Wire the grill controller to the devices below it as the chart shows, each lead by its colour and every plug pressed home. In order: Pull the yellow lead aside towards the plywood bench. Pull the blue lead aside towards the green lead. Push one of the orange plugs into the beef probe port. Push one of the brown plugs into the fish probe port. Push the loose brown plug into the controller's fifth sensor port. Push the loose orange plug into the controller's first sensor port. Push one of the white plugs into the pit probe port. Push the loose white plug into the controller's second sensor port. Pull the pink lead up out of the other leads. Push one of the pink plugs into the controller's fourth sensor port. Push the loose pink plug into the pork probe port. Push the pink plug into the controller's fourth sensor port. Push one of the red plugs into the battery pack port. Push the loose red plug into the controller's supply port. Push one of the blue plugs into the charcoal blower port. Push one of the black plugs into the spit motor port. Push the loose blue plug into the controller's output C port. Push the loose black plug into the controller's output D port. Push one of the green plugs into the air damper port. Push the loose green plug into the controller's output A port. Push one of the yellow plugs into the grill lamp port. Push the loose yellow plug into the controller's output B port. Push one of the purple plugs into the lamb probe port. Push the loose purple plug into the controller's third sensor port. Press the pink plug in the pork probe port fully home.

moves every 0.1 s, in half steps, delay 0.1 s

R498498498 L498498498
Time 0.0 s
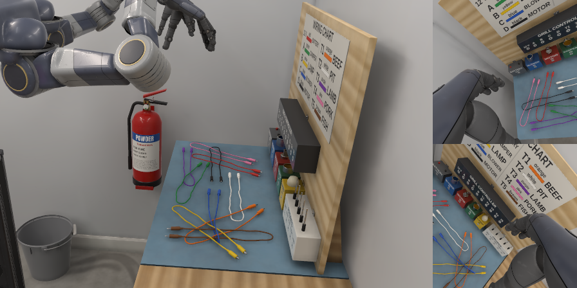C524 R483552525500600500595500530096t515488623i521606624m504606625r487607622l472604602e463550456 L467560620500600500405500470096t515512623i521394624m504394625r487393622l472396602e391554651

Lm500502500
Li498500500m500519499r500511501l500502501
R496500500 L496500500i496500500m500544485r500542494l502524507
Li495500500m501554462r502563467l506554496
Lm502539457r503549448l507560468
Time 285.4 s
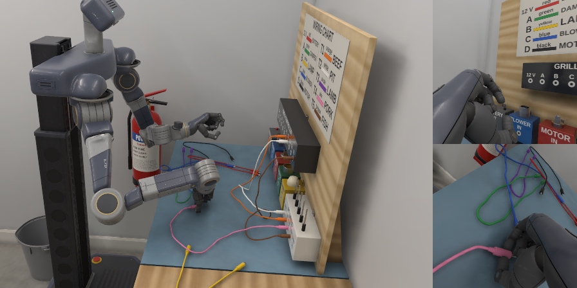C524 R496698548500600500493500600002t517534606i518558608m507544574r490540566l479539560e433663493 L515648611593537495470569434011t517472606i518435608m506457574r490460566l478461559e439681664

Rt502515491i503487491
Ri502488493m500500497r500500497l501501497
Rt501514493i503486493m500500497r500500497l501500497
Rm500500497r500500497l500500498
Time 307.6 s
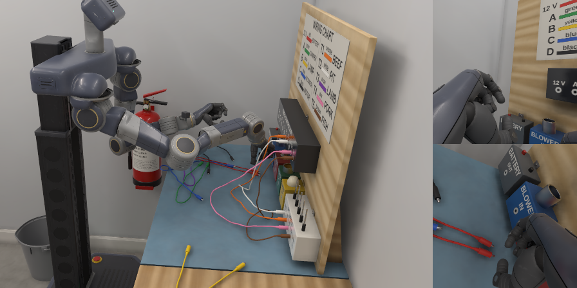C524 R553680608500600500558500581009t517529606i518565608m507544574r490540566l478540559e480638536 L519644632594535501475569432011t517472607i518434608m506456574r490460566l479461559e409687651

hold
hold
R498498496
hold
hold
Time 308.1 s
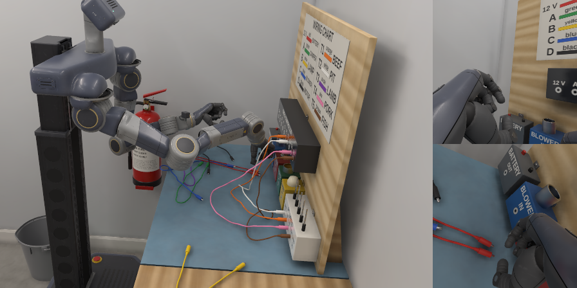C524 R553680608500600500559500581009t517529606i518565608m507544574r490540566l478540559e480638536 L519644632594535501475569432011t517472607i518434608m506456574r490460566l479461559e409687651

hold
R498504504500506500500
R499510508500514500500
R501518510502522500500
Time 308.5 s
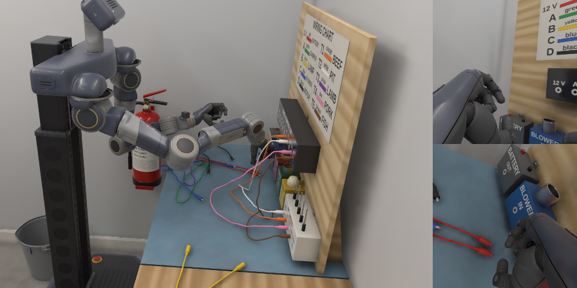C524 R553680608500600500560500580009t517529606i518565608m507544574r490540566l478540559e480638536 L519644632594535501475569432011t517472607i518434608m506456574r490460566l479461559e409687651

R501522510502528500500e500504504
R499526510500532500500
R499528508500532500500
R497538506500522500500
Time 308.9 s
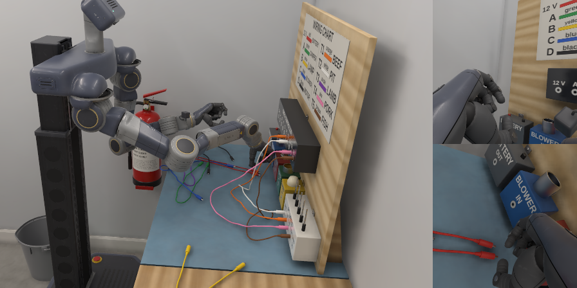C524 R553686611500600500577500564009t517529606i518565608m507544574r490540566l478540559e479640537 L519644632594535501475569432011t517472607i518434608m506456574r490460566l479461559e409687651

R500546504
R500542502500502500500
R498530500
R496520500
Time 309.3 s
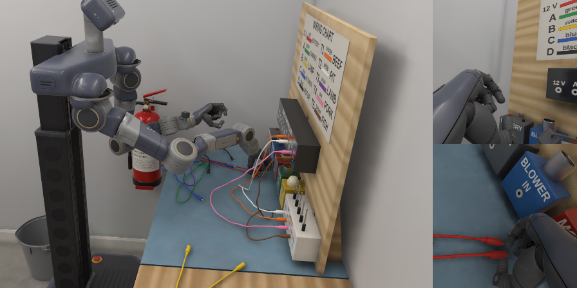C524 R554695611500600500581500559009t517529606i518565608m507544574r490540566l478540559e478643539 L519644632594535501475569432011t517472607i518434608m506456574r490460566l479461559e409687651

R496514500
hold
hold
Rt500504500i500497501
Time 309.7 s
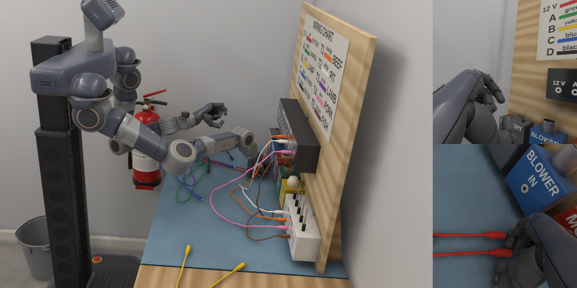C524 R553698612500600500581500559009t517530606i518564607m507544574r490540566l478540559e478644539 L519644632594535501475569432011t517472607i518434608m506456574r490460566l479461559e409687651

Rt500505500i500496501
Ri500496500
Ri500495500
Rt500497500i500499500
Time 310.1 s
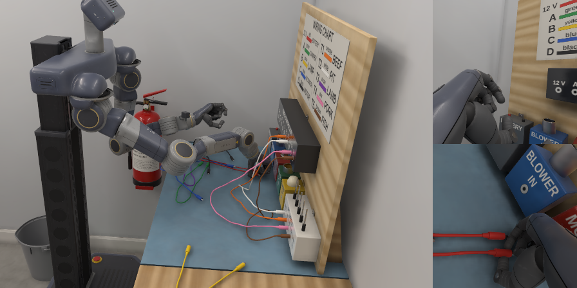C524 R553697612500600501581500559003t517534606i518561608m507544574r490540566l478540559e478644539 L519644632594535501475569432011t517472607i518434608m506456574r490460566l479461559e409687651

Rt501503497i501495497m500500499r500500499l501500499
Rt501511494i502490494m500500497r500500497l501500497
Rt502515492i503486492
Rm500500497r500500497l500500497
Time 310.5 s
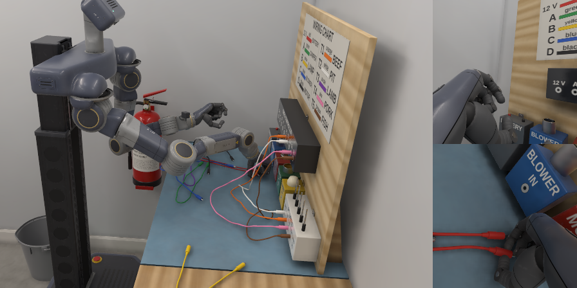C524 R553698611500600500581500559000t518536604i519558606m507544572r490540564l479540557e478644539 L519644632594535501475569432011t517472607i518434608m506456574r490460566l479461559e409687651

Rt502513494i503486493m500500497r500500497
Rt501513494m500500497r500500497l500500498
Rm500500497r500500497l501501498
Ri503486492m500500497r500500497l501501498
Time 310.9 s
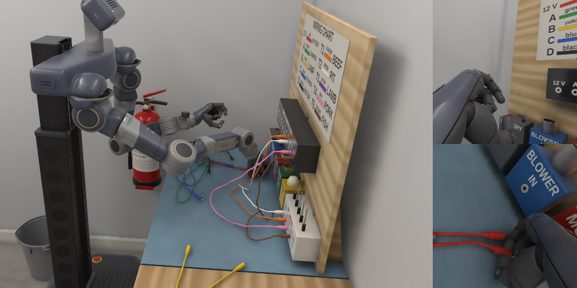C524 R553698611500600500581500559000t519537605i519557607m507544568r490540560l479540554e478644539 L519644632594535501475569432011t517472607i518434608m506456574r490460566l479461559e409687651

R498498500
R492488499m500500497r500501498l500500498
R486476499
R478460500500498500500e504488480
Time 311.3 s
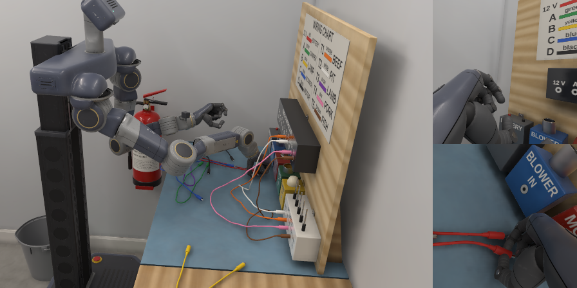C524 R552696611500600500581500559000t519537605i519557607m507544565r491540558l479541552e478644539 L519644632594535501475569432011t517472607i518434608m506456574r490460566l479461559e409687651

R472448497500492500500i503486491m500501498r499501499l500501499e504484474
R467436493500484500500e505482470
R463426489500474500500
R461414484498468502500r500502499
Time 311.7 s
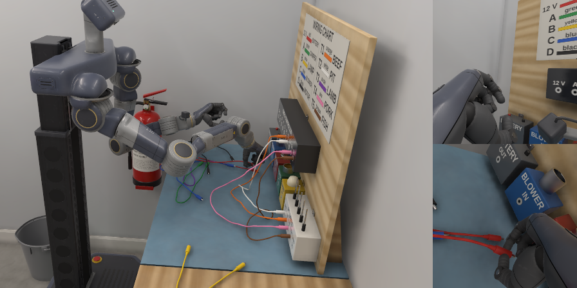C524 R546682610500600500574500568000t519537605i519557607m507545562r490541557l478541551e478641531 L519644632594535501475569432011t517472607i518434608m506456574r490460566l479461559e409687651

R460410480498466502500
R464412481498464502500
R468422481498466502500
R471438491498472502500e509468493
